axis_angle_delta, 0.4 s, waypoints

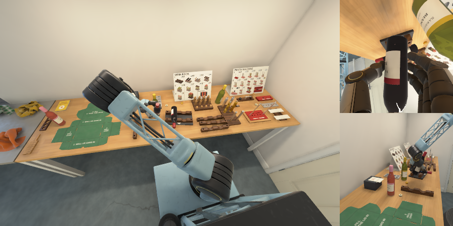R 656 150 153, -9 -77 -64, 87 -37 33, 50, tips 0 -38 176, 30 36 179, 0 36 178, -30 29 177. Base. Camera 14 187 921, 61 -15 -78, -23 -97 0

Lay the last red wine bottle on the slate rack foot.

position: -1.8 -5.0 4.4; rotation: 0.36 -0.86 -0.37 25.9; gripper: 3.5; thumb: 0.0 3.0 -1.0; index: 0.0 -1.9 -0.4; middle: 0.0 -1.7 -0.4; ring: 0.0 -1.2 -0.4
